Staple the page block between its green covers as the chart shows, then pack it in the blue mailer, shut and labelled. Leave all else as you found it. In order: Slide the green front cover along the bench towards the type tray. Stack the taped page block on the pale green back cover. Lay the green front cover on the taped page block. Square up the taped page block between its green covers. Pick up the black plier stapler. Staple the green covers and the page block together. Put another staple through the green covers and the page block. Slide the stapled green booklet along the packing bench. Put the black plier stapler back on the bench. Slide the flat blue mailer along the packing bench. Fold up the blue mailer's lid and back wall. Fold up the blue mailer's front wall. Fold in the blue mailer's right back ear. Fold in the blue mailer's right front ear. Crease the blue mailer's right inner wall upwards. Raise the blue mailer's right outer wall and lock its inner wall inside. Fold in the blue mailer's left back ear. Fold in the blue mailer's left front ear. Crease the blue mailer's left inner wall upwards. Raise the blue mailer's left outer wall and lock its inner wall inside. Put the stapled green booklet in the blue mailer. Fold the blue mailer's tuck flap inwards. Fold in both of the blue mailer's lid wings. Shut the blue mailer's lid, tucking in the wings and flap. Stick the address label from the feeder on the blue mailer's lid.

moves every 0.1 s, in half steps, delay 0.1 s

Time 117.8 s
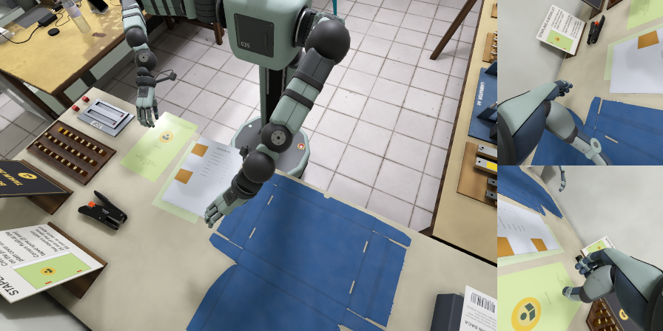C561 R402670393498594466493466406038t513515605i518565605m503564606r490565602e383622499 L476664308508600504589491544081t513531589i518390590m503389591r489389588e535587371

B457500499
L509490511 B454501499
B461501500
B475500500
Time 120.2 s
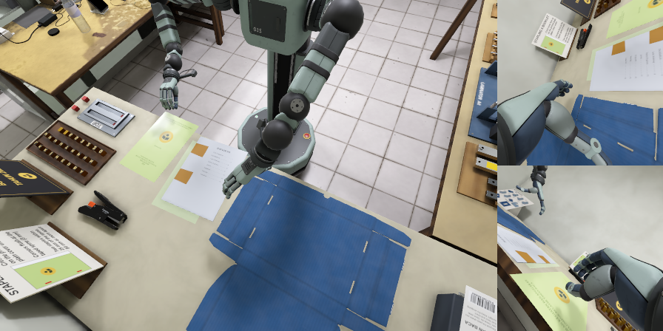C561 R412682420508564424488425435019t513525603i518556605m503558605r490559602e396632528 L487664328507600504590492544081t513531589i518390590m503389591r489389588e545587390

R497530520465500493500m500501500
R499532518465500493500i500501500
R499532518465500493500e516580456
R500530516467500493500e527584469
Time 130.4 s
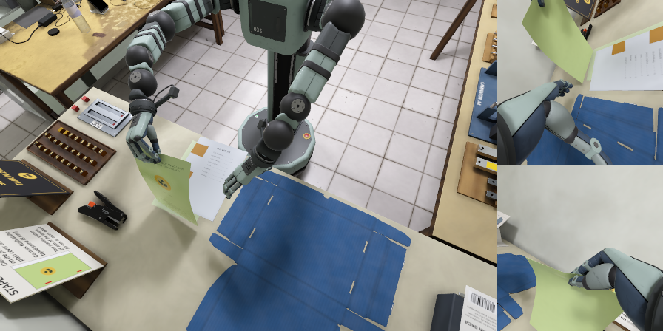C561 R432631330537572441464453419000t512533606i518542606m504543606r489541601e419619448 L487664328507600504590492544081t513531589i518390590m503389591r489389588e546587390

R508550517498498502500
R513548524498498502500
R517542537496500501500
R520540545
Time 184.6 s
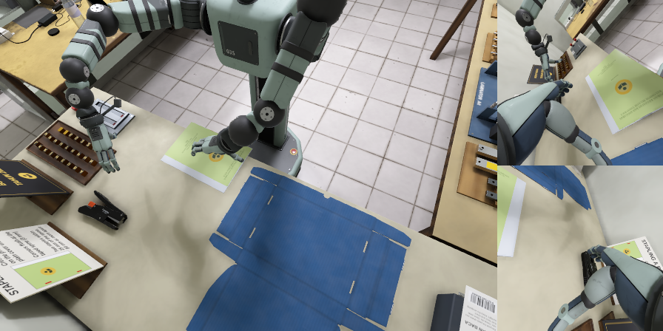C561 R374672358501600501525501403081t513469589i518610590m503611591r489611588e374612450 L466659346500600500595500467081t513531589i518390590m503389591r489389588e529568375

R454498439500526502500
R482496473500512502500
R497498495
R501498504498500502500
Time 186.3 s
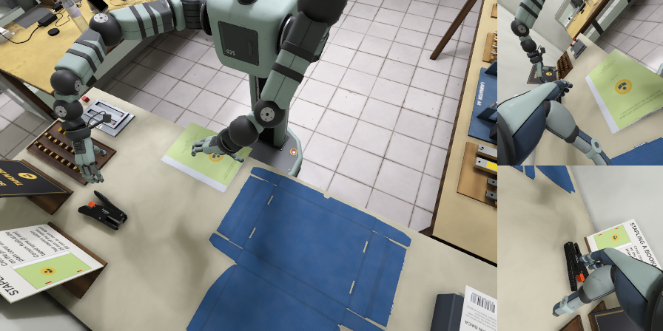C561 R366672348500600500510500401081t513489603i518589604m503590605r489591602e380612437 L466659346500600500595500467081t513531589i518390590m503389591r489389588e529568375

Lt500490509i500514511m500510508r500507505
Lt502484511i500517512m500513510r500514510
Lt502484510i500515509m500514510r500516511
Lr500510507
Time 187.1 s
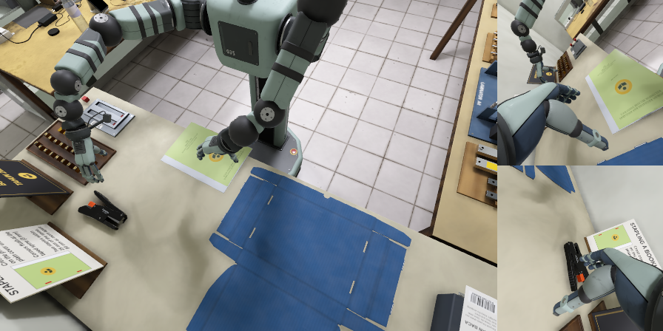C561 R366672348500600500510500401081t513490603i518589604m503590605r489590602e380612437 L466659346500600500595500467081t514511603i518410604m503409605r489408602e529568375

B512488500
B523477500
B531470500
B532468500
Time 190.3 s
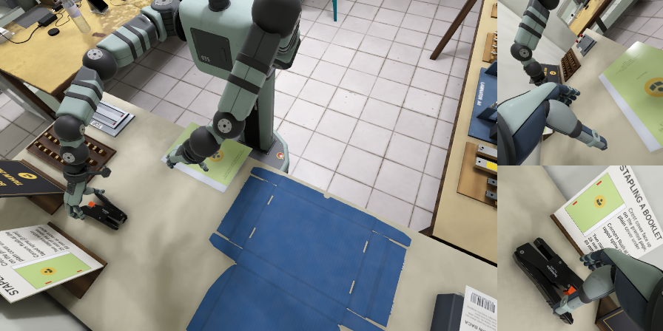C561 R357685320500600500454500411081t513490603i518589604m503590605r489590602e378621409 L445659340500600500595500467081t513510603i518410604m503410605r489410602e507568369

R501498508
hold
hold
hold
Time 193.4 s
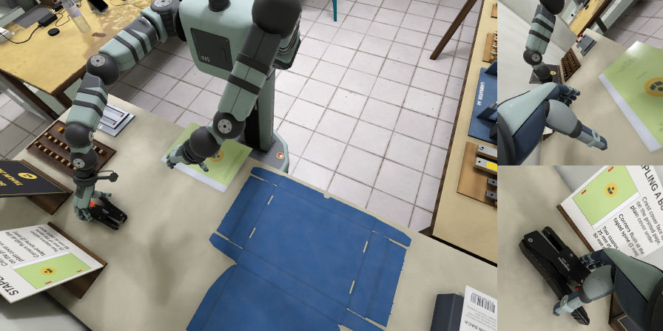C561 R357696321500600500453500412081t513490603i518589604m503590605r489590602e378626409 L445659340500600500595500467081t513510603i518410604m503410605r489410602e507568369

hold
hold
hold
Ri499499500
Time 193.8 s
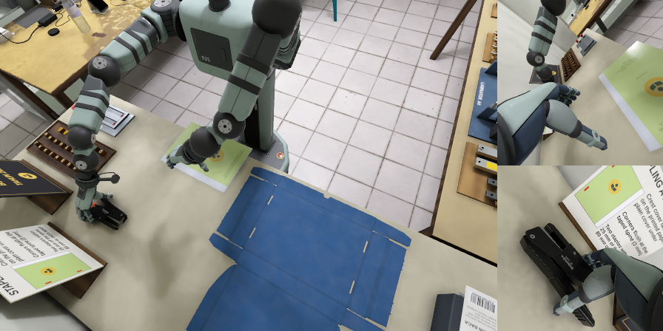C561 R357697321500600500453500412081t513490603i518590604m503590605r489590602e378628409 L445659340500600500595500467081t513510603i518410604m503410605r489410602e507568369

hold
R501500506
hold
hold
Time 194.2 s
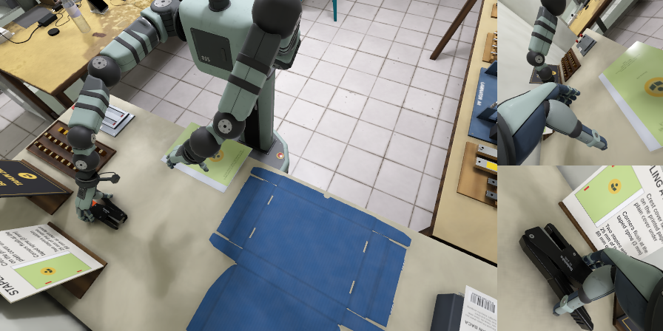C561 R357697321500600500453500412081t513489603i517587605m503590605r489590602e378628409 L445659340500600500595500467081t513510603i518410604m503410605r489410602e507568369

Ri500503499
hold
Ri501503499
Ri501497501m500497500r500497500
Ri500495501m500494500r500495500
hold
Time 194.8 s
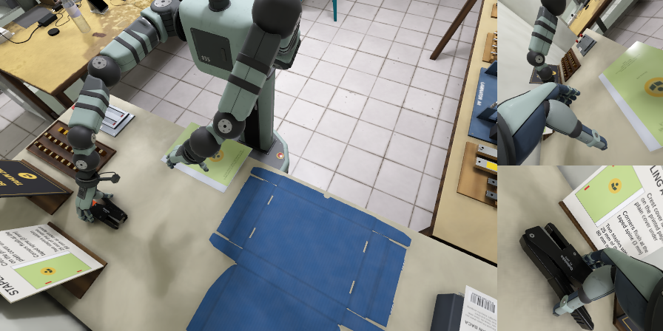C561 R357698322500600500453500412081t513489603i518589604m503589605r489589602e378628409 L445659340500600500595500467081t513510603i518410604m503410605r489410602e507568369

Ri500495500m500494500r500496500
Ri500495500m500494500r500496500
Ri500495500m500494500r500495500
Ri500495500m500499500r500495500
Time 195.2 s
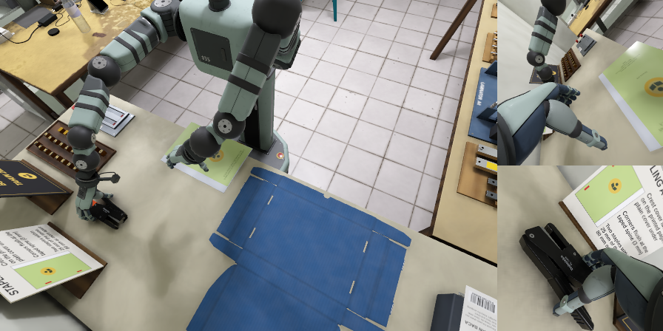C561 R357698321500600500453500412079t513489603i518580605m503581605r490583602e378628409 L445659340500600500595500467081t513510603i518410604m503410605r489410602e507568369

Ri500495500r500495500
Rt500507502i500497500m500498500r500499500
Rt500517504i500493501m500495500r500499500
Rt500526504i500488501m500492500r500497500
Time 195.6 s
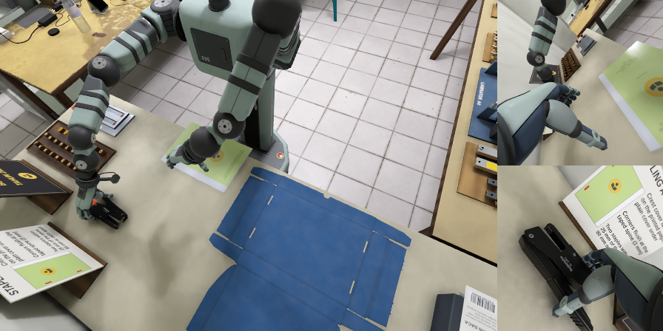C561 R357698321500600500453500412078t513488603i517578605m503580605r489580602e378628409 L445659340500600500595500467081t513510603i518410604m503410605r489410602e507568369

Ri500487501r500496500
Rt500521502i500483499m500489499r500494500
Ri500483499m501489499r500494500
Rr500494500
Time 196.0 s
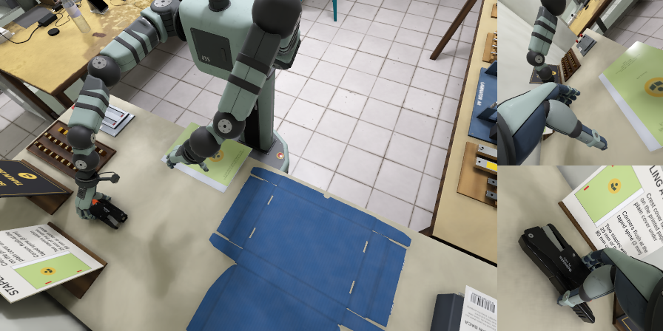C561 R357697321500600500453500412062t512501606i518575606m503577605r489578602e378628409 L445659340500600500595500467081t513510603i518410604m503410605r489410602e507568369

Rr500494500
Ri499486499m500492499
hold
hold
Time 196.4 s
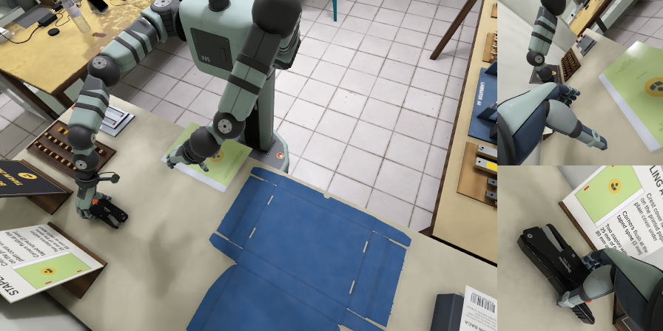C561 R357697321500600500453500412062t513499606i517573606m503575605r489576602e378628409 L445659340500600500595500467081t513510603i518410604m503410605r489410602e507568369

hold
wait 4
R501484504
R501470504
R500460502
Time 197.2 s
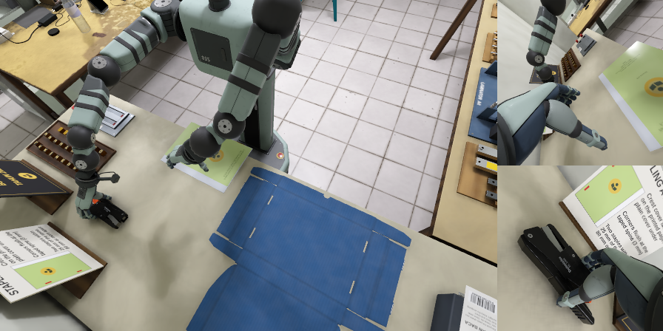C561 R357697322500600500453500412062t513499606i517573606m503575605r489575602e378627409 L445659340500600500595500467081t513510603i518410604m503410605r489410602e507568369

R503458507e491488507 Le497504495
R509462534497498495500e452490538
R515466563495496489500
R519466579494496487500
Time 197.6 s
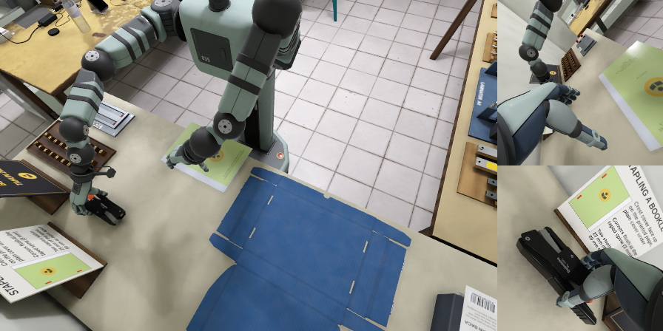C561 R358690324501600499454500411062t513499606i517573605m503574605r489575602e372624414 L445659340500600500595500467081t513510603i518410604m503410605r489410602e507568369

R524462590492496485500
R529460597492496483500
R530458601492496483500t499517501i500487499r501495500e445498601
R530460599492496483500
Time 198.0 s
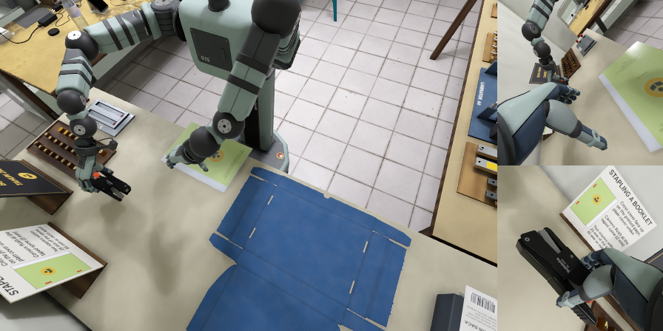C561 R363681345513599493457499410062t513499606i517573605m503574605r489575602e353620439 L444659340500600500595500467081t513510603i518410604m503410605r489410602e507568369

R528462601492496483500
R532464589493496481500
R543472565491498477500
R551480542488498472500
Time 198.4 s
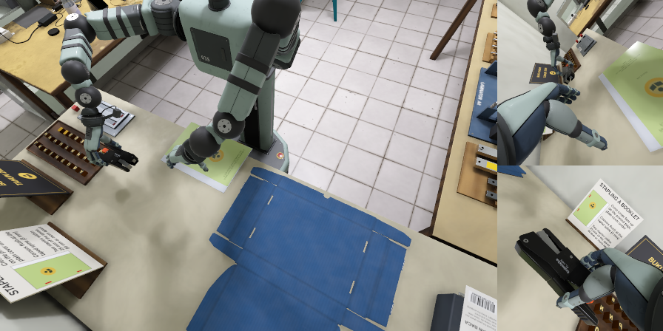C561 R369675363523597489459499409062t512498605i517572605m503574605r490575602e348620456 L444659340500600500595500467081t513510603i518410604m503410605r489410602e507568369

R554484534488498470500
R552484534488500470500
R554484536488500470500
R546486531489500474500
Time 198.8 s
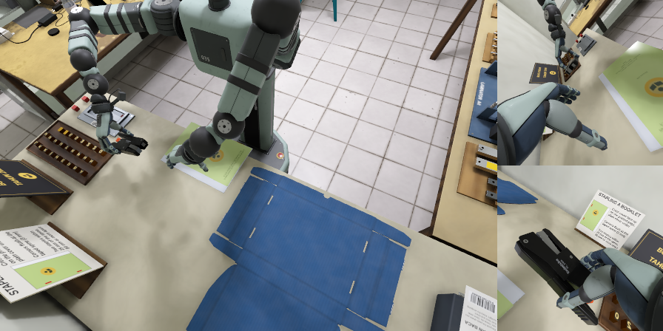C561 R380671371542589481459499409062t512498605i517572605m503574605r490575602e347622468 L444659340500600500595500467081t513510603i518410604m503410605r489410602e507568368

R526490518494500485500
hold
Rt501517502m500494500
hold
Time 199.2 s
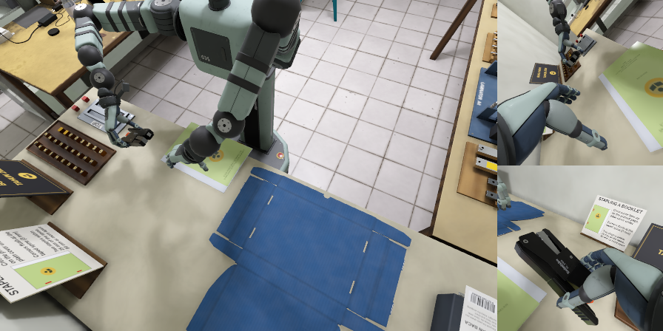C561 R386669375552582477459500409062t512498605i517572605m503574605r490575602e347623474 L444658340500600500595500467081t513510603i518410604m503410605r489410602e507568368

hold
hold
R502496498
hold
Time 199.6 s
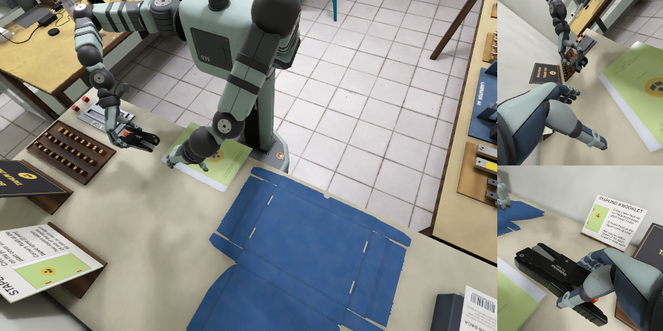C561 R386669374552582477459500409062t512498605i517572605m503573606r490575602e347623474 L444659340500600500595500467081t513510603i518410604m503410605r489410602e507568368

hold
hold
hold
hold
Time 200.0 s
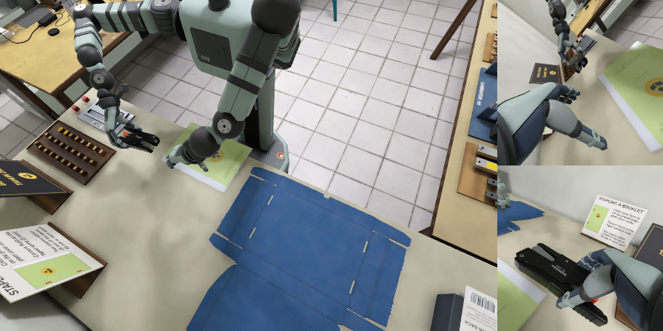C561 R386669374552582477459500409062t512498605i517572605m503573606r490575602e347623473 L444659340500600500595500467081t513510603i518410604m503410605r489410602e507568368

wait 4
B498504500
B492514500
R506496501 B483527499
B476538499
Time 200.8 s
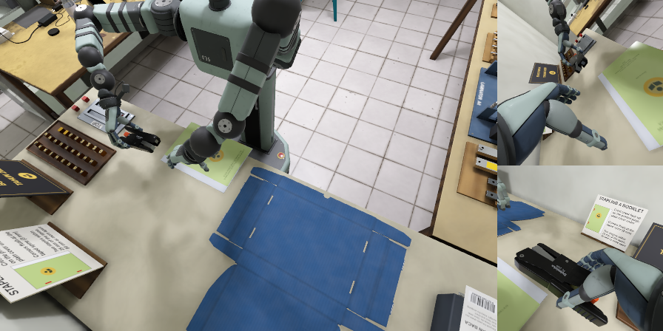C561 R387670374553582477459500409062t512498605i517572605m503573606r490575602e350623473 L446659340501600500595499467081t513510603i518410604m503410605r489410602e510568369

B471546499
B470549499
B471547499
Rt502517502r499495501 B475541499
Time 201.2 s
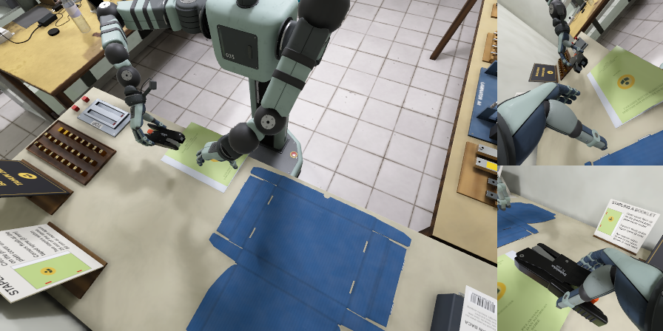C561 R411669375552582477459500409062t512498605i517572605m503573606r490575602e371623474 L470658341500600500594500467081t513510603i518410604m503410605r489410602e532568370

B480532499
B487520499
Rr500497500
hold
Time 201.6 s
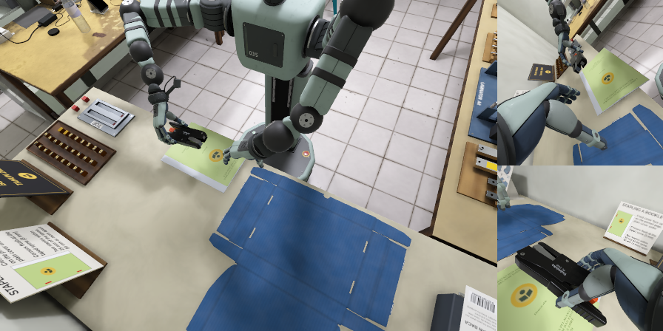C561 R428669376552582476459500409062t514498606i517572605m503573606r489574603e388623476 L486659342500600500594500467081t513510603i518410604m503410605r489410602e547568370

hold
Rt499517502i501489500
hold
hold
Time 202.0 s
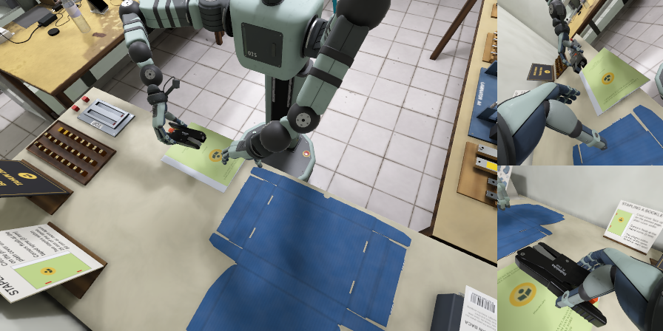C561 R426670376553582477459500409062t513498606i517572605m503573606r489574603e388623476 L484659342501600500594500467081t513510603i518410604m503410605r489410602e547568370

hold
hold
hold
hold
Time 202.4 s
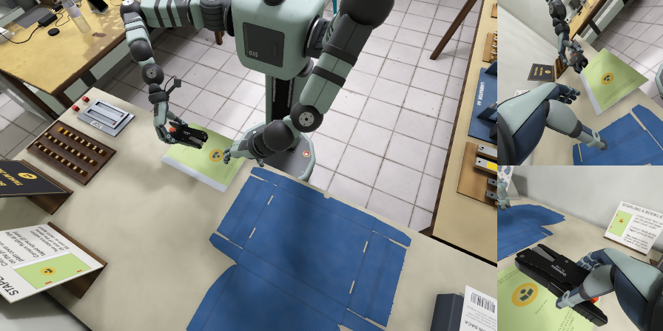C561 R427669376552582476459500409063t513498606i518572606m503573606r489575603e388623476 L485659342500600500594500467081t513510603i518410604m503410605r489410602e548568370

hold
R504498503 L504502503
R502510502e500514498 L504512503e498516498
R502526502e500528498 L502526500e498532498
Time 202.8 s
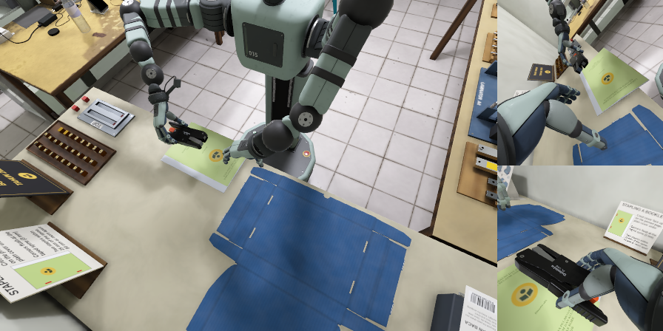C561 R427669376552582476459500409063t513498606i518572606m503573606r489575603e388623476 L485659342500600500594500467081t513510603i518410604m503410605r489410602e548568370

R500530500e501534496 L502532500e500538498
R502520500e501526496 L502524500e500530498
R502506500
hold
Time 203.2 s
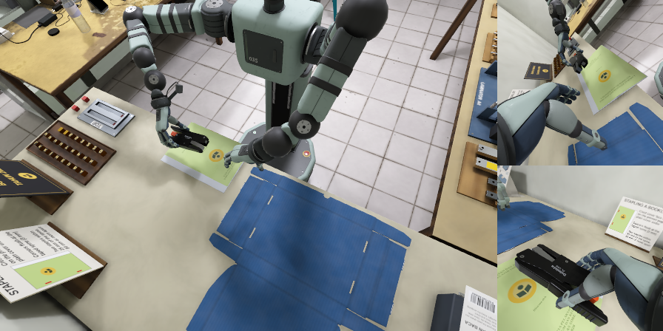C561 R427675376552582477459500409062t513498606i518572606m503573606r489575603e388629476 L485665342500600500594500467081t513510603i518410604m503410605r489410602e548574370

R502496502
hold
hold
hold
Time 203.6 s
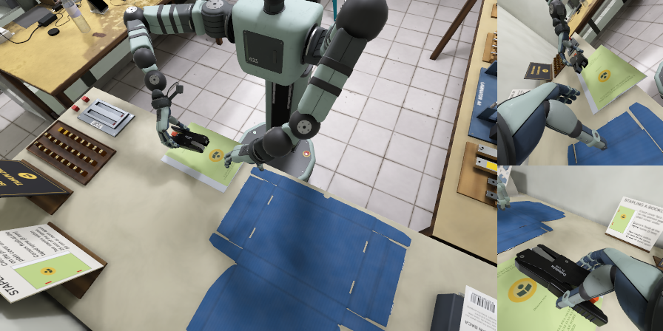C561 R427675377552582476459500409062t513498606i518572606m503573606r489575603e388629476 L485665342500600500594500467081t513510603i518410604m503410605r489410602e548575370

hold
hold
hold
R512496500508506489500 L474480529500506500500t500495501i500506501m500502500r500502500
R520498499515514478500 L444460555500512500500t500492501i500509501m500506500r500505500
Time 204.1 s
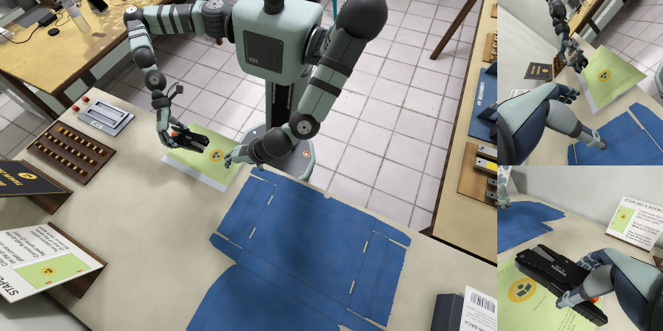C561 R427676377553582477458501409062t513498606i518572606m503573606r489575603e388629476 L485665343500600500594500467081t513510603i518411604m503410605r489410602e548575370

R522496501518516474500 L432452565500516500500t500489501i500511501m500509500r500508500
R522496501518516474500i499489499m500495499r501496500 L432452565500516500500t500489500m500510500r500509500
R524496499518516474500 L432452565500516502500t500495500i500506500m500510500r500510500
R524498499520516475500 L439456560500514502500t500496500i500505500m500506500r500504500
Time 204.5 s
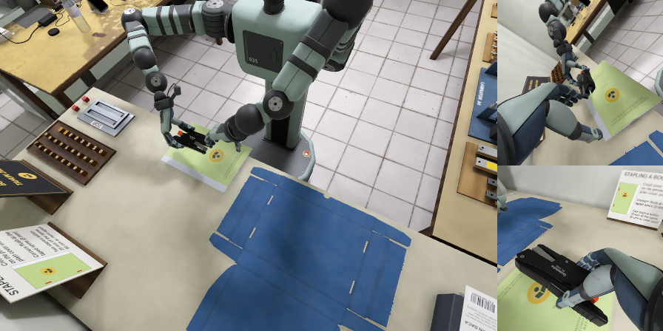C561 R432675376566573480450522416063t512498606i517572606m503574606r489575603e388628471 L469655356500600500590500456063t513497605i518423605m503420605r490420602e541571376

R524498499518516474500 L464472537m500505500r500504500
R524498499518516472500 Lt500494500i500502500m500501500r500503500
R524498499518516472500 Lt500499500m500501500r500501500
R526498500520516475500 L504500501m500501500r500502500
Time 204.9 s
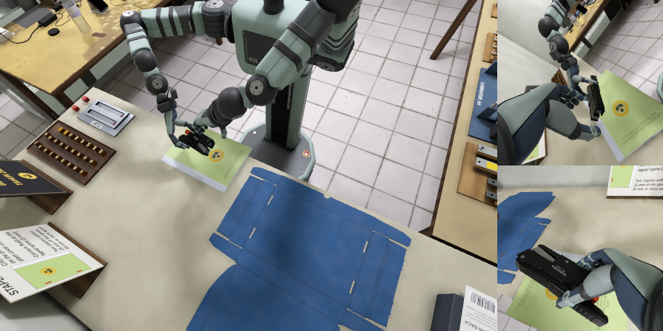C561 R437675376577561482448544427062t513498606i517572606m502574606r489575603e388628467 L463650363500600500587500452054t513493605i518427605m503426605r490425602e537570380

R524498501520516475500t500518501i500487499m501494499
R524498501518516474500e500510486
R524498501518516474500e500512486
R526500502518516474500
